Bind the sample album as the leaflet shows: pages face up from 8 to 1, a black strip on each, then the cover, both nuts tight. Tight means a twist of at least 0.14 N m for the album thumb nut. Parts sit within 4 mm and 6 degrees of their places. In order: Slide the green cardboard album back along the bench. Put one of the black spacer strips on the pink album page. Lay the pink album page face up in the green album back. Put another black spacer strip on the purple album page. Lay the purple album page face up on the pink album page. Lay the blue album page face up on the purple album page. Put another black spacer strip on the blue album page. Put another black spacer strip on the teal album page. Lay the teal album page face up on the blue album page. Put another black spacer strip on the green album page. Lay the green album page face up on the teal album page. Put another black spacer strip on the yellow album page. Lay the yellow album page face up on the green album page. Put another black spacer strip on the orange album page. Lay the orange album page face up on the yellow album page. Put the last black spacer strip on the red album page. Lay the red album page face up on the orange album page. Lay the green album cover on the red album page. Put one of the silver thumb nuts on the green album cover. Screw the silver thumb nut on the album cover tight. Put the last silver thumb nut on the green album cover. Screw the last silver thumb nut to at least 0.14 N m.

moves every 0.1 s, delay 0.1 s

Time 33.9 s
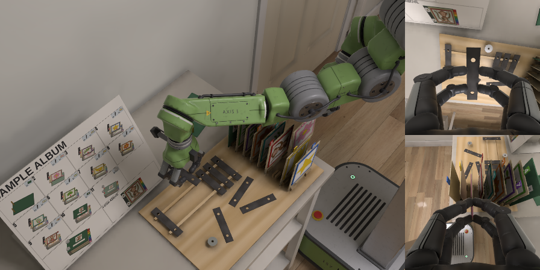C553 R575763463456579457428498569000t519495645i518506646m482506645r482495645e671728519 L482773421499600500559501580016t518516630i518484630m482484631r482517630e556719438

R517494537503503493500e510503505 L520472542501489499500
R504496539498505494500e506503503 L519473541501489499500e509493510
R493498542494508496500 L518475538501490499500
R482501545490510497500 L514482529500493499500
R475501545488512499500 L509487520500495499500
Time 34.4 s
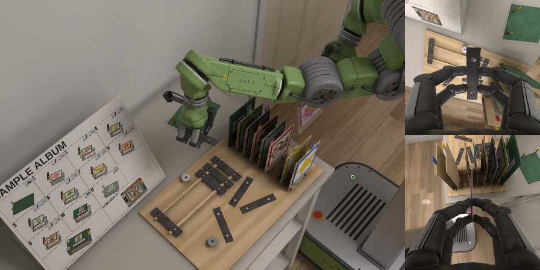C553 R577761485460581457436508576000t519495645i518506646m482506645r482495645e676730522 L492759442499600499543501590016t518516630i518484630m482484631r482517630e567716448

R471502544486513500500 L505494510
R469503542486513500500 Le500488500
R468503540486513500500 L502499500501500499500
R468504537486513500500 Lm500508495
R468504534486513500500
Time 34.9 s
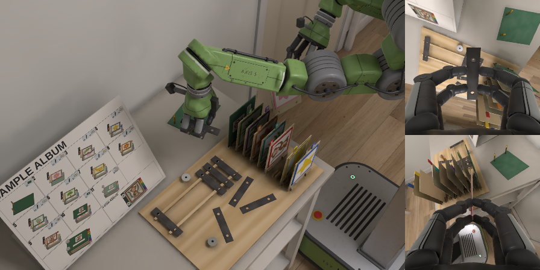C553 R562763505451571449452527583000t519495645i518506646m482506645r482495645e669731524 L493758445500600500541500591016t518516630i518484630m482484631r482517630e568714449

R467505531486513500500
R467506528486514500500
R467506524486514500500
R468506518486514500500
R470505511486514501500
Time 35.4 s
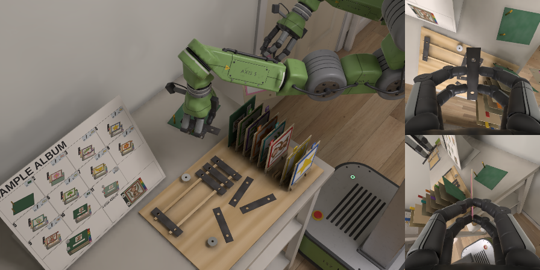C553 R544765519440557445472550582000t519495645i518506646m482506645r482495645e657732529 L493758445500600500541500591016t518517630i518484630m482484630r482517630e568714449

R473505504486513501500
R475505497486513500500
R476504488486513500500
R478503482486514500500
R480503476485514500500t500528480i500459465r500541467
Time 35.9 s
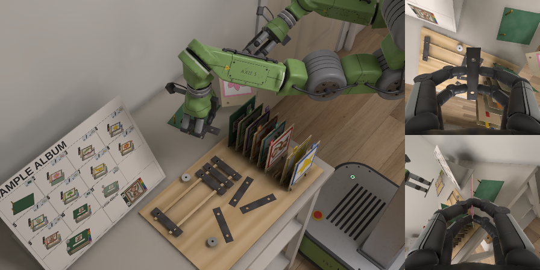C553 R528768518426542448491571570000t519497644i518504645m482506645r482495645e649733530 L493758445500600500541500591016t518517630i518484630m482484630r482517630e568714449

R482504471485513500500
R482503469485513500500
R483502469486513500500
R483503468486513500500
R483503468485513500500i500457464
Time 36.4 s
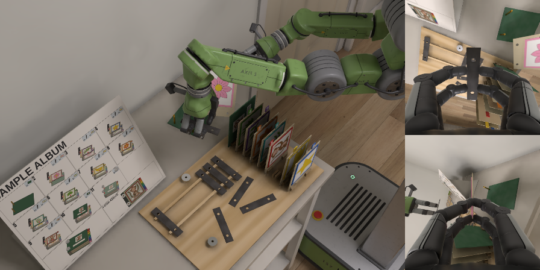C553 R518769506416531455505586551000t519497644i518505646m482506645r482495645e647735526 L493758445500600500541500591016t518517630i518484630m482484630r482517630e568714449

R483503469486513500500
R485502471487512500500
R489501477490509500500i500456463
R494500484494506500500
hold
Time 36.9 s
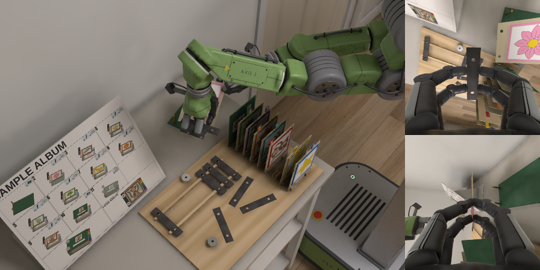C553 R510771494409523467513594530000t519497644i518506646m482506645r482495645e642736520 L493758444500600500541500591016t518517630i518484630m482484630r482517630e568714449

R501500497499501501500
R502500499
R502499499
hold
B501501497
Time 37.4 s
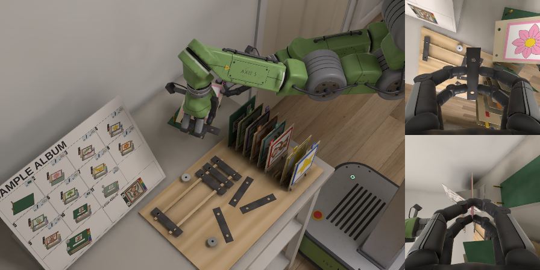C553 R509771493408522468513595528000t519497644i518506646m482506645r482495645e641736519 L493758445500600500541500591016t518517630i518484630m482484630r482517630e568713449

B501502494
B502502490
B503503487
B505503484
B505504484
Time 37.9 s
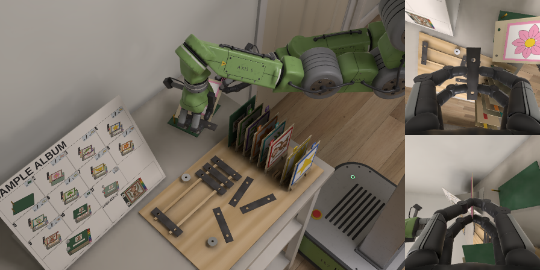C553 R508771498407522471514595528000t519497644i518506646m482506645r482495645e641736520 L490758451500600500544500590016t518517630i518484630m482484630r482517630e565713452

B504503485
B503503487
B502502491
B501501495
hold
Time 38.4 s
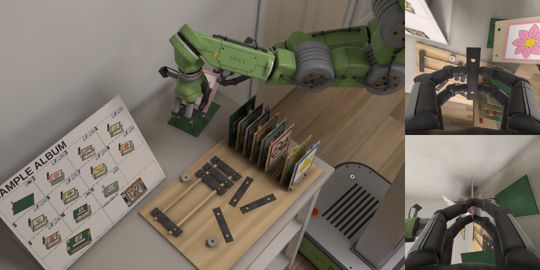C553 R507771504406522475515595527000t519497644i518506646m482506645r482495645e641736520 L488758457500600500548500588016t518517630i518484630m482484630r482517630e563713456

hold
hold
hold
hold
hold
